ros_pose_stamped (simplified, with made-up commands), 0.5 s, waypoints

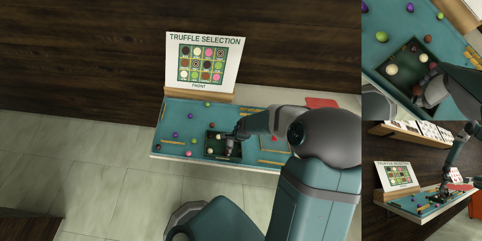R 344 322 40, -37 -39 -84, 58 61 -54, 20, tips 15 23 125, 15 71 126, 6 43 74. Base. Head 55 58. Camera -21 229 797, 30 43 -85, 82 -57 0
pose: {position: {x: 0.3442, y: 0.3224, z: 0.0405}, orientation: {x: -0.354, y: -0.892, z: 0.262, w: 0.104}}
gripper: {position: 0.0197}
thumb: {thumb_x: 0.0151, thumb_y: 0.0225, thumb_z: 0.1248}
index: {index_x: 0.0150, index_y: 0.0713, index_z: 0.1259}
middle: {middle_x: 0.0058, middle_y: 0.0430, middle_z: 0.0740}
base: {forward: 0.0000, left: 0.0000, turn_left: 0.000}
head: {pan: 0.959, tilt: 1.014}

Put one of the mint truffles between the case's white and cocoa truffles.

pose: {position: {x: 0.3462, y: 0.3275, z: 0.0903}, orientation: {x: -0.364, y: -0.919, z: 0.143, w: 0.058}}
gripper: {position: 0.0201}
thumb: {thumb_x: 0.0150, thumb_y: 0.0217, thumb_z: 0.1243}
index: {index_x: 0.0149, index_y: 0.0711, index_z: 0.1258}
middle: {middle_x: 0.0057, middle_y: 0.0431, middle_z: 0.0742}
head: {pan: 0.957, tilt: 1.014}
